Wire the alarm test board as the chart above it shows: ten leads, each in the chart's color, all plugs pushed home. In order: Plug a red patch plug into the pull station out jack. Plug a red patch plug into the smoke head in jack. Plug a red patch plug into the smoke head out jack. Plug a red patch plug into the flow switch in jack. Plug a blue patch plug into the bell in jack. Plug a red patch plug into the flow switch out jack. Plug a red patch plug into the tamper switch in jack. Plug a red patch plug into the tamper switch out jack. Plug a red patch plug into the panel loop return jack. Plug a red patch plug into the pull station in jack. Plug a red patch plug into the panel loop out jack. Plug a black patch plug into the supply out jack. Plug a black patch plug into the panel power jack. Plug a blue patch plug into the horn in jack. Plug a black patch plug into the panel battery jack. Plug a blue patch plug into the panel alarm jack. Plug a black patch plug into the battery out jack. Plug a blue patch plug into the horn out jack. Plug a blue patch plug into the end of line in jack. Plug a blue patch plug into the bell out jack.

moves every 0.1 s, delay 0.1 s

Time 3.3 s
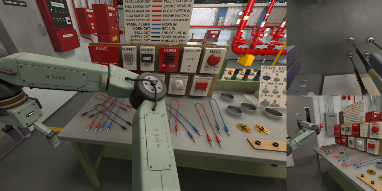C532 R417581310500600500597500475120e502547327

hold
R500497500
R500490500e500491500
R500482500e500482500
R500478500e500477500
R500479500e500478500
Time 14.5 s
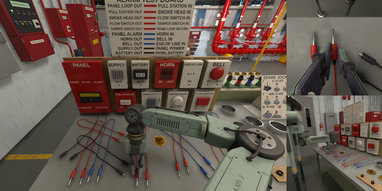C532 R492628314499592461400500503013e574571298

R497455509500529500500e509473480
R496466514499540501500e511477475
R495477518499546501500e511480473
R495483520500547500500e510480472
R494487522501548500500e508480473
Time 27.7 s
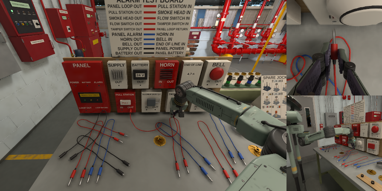C532 R548625394500593537600500500013e580561287

R500500510
R500499509503500499500
R501500508507500499500
R500500505514499500500e510502483
R500500502520499501500e516505472
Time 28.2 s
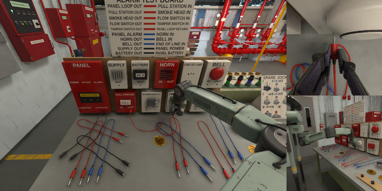C532 R549625398501589545600499500013e580562286

R500500500524499501500
R500500500524499501500
R500501500522499501500
R499501501518499501500
R498501505512499500500e506519491
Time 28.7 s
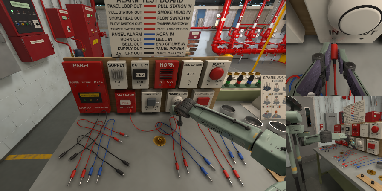C532 R549625398500567574600500501013e587569273

R498501511
R499501515
R499501518
R499501515
R499501508
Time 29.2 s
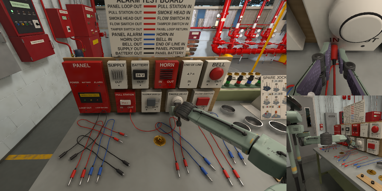C532 R548626403499563578600500501013e588573274

hold
hold
R499501504501500500511
R499500502
R500501501
R501499497
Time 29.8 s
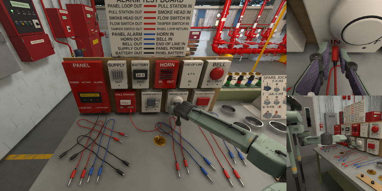C532 R548625403499562578600499501022e588574274

R502493489
R503485480500498500500
R508479467499491500500e505470463
R514477458497483500500e504462450
R515482463496479499500e503478457
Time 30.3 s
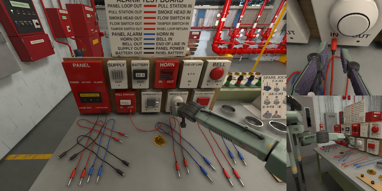C532 R551618390490563577599499513024e590564260

R512489473496478499500e506510471
R510493479496477499500e508530481
R511493477496475499500
R515492471495468498500
R517493466495462497500e503535503
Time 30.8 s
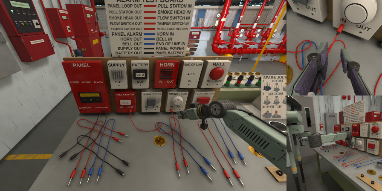C532 R557613377465569564587499549024e592572249

R518495464495458496500
R519496461495456495500
R520498460496456495500
R520500460497456494500
R521501460498455493500e495486524
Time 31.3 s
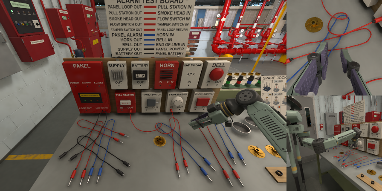C532 R567612358439576521531499595024e593584256

R520503461499455492500e495474521
R520504461500455492500e494463513
R520505461501455493500e493456508
R521507462502454493500e491454502
R520508464503455493500e494467497
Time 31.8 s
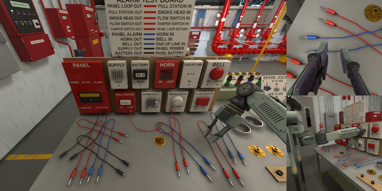C532 R578613337451584476454499589024e590570263

R518510466504455494500e498484490
R518513468505456495500e502495483
R518519470505458496500e504501477
R517522471505463497500e505504473
R513525479503477499500e505510478
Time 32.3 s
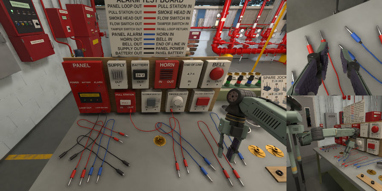C532 R587621320487590459405500531024e590562256

R508524488501490500500e503509487
R503516495e502507495
hold
hold
hold
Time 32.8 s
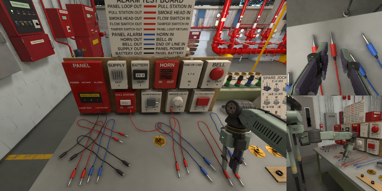C532 R590629315493591459401500516024e591565250

R501512499502498500500
R501522497503496500500
R501522497
R500515500
R500509500e500501501
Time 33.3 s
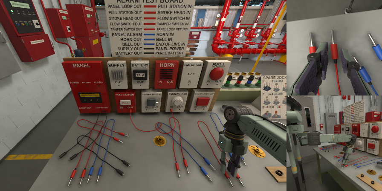C532 R590637315495592461401499513024e592570248

R500505500
R500503500500500499476
R500503500500500500500
hold
hold
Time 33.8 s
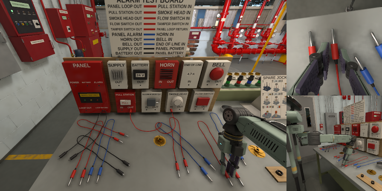C532 R591637315496592461401501513017e592569249

hold
hold
hold
hold
R498490498
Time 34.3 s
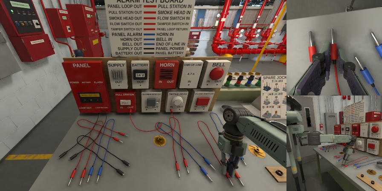C532 R590637315496592461401501513013e592569249

R498477497500501501500
R497459499500507500500e496480496
R495451503500516500500e494474500
R493456510500529500500e494477503
R492466514500539500500e496485504
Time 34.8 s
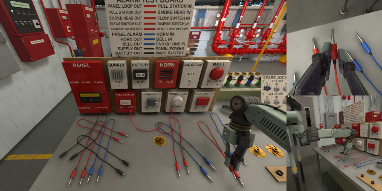C532 R588618316487592464406500535013e590560247

R491476518500545500500e497490502
R490483520500546500500e497491498
R489488523500547500500e497492496
R489492525501546500500e498493493
R487495527501547500500e499496491
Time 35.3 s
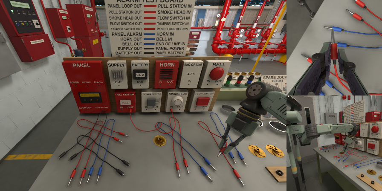C532 R583609327465593485461501592013e588555247

R487497529501547500500e501502489
R486501531501546500500e504512491
R486503533501547500500e503508492
R486506533500546500500e500500495
R485507535500546500500e500499499
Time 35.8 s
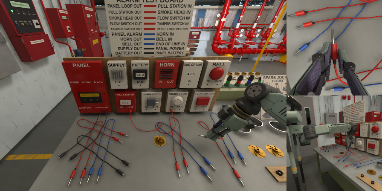C532 R576610341465593513536501593013e589557244

R485509536501545500500e499498505
R485510538501546499500e499498511
R486512539500545499500e499500521
R486513541501545499500e499503530
R486516546501542499500e496502541
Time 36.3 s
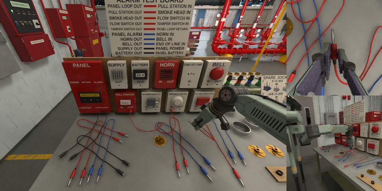C532 R569615363488593534595501531013e589556252

R486517551501537499500e493507553
R488518556500526500500e489510559
R491518554500514500500
R495514543501506499500
R497510530
